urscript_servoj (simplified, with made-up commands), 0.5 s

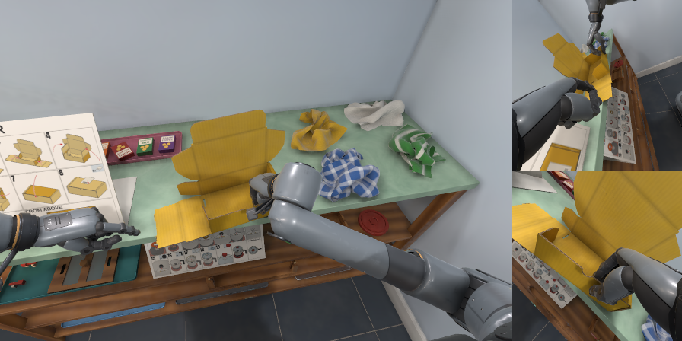R joints 15 41 -43 131 15 -80 48, 478 -95 869, -1 1 -100, 97 24 0, 0, tips 17 39 123, 24 53 124, 6 52 124, -13 51 121. L joints 21 102 -58 115 -25 32 84, 431 264 887, 7 -16 -98, -42 89 -17, 0, tips 35 -77 94, 29 -109 121, 6 -40 65, -13 -38 59. Torso joints 640. Base. Camera 128 -15 1395, 67 -13 -73, -19 -98 0
right: servoj([0.2546, 0.7214, -0.7479, 2.2783, 0.2566, -1.3991, 0.8331])
right: rq_move(255)
right: set_thumb([0.017, 0.039, 0.123])
right: set_index([0.024, 0.053, 0.124])
right: set_middle([0.006, 0.052, 0.124])
right: set_ring([-0.013, 0.051, 0.121])
left: servoj([0.3684, 1.7855, -1.0074, 2.0012, -0.4330, 0.5502, 1.4621])
left: rq_move(255)
left: set_thumb([0.035, -0.077, 0.094])
left: set_index([0.029, -0.109, 0.121])
left: set_middle([0.006, -0.040, 0.065])
left: set_ring([-0.013, -0.038, 0.059])
set_torso([0.640])
set_base([0.000, 0.000, 0.0000])

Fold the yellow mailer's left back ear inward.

right: servoj([0.2542, 0.6913, -0.7656, 2.2756, 0.1996, -1.4479, 0.8963])
right: set_thumb([0.020, 0.062, 0.113])
right: set_index([0.023, 0.040, 0.119])
right: set_middle([0.006, 0.045, 0.121])
right: set_ring([-0.013, 0.047, 0.119])
left: servoj([0.3687, 1.7876, -1.0067, 2.0040, -0.4325, 0.5494, 1.4634])
left: set_index([0.029, -0.110, 0.121])
